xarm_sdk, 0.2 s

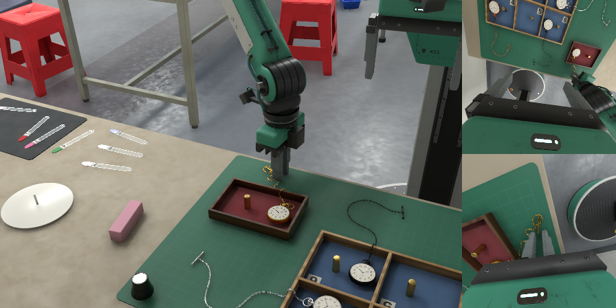R 513 -322 12, 1 0 -100, -97 22 -1, 14. L 591 -95 301, 0 0 -100, 0 -100 0, 110. Camera 1329 -55 650, -75 -35 -57, -39 92 -5
right.set_servo_cartesian([513.0, -321.7, 12.2, -179.6, 0.4, -102.8])
right.set_gripper_position(108)
left.set_servo_cartesian([591.0, -94.6, 300.7, -180.0, 0.1, 0.1])
left.set_gripper_position(850)

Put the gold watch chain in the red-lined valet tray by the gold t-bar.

right.set_servo_cartesian([511.0, -330.1, 9.1, -179.7, 0.4, -102.8])
right.set_gripper_position(0)
left.set_servo_cartesian([591.1, -96.3, 300.5, -180.0, 0.1, 0.0])
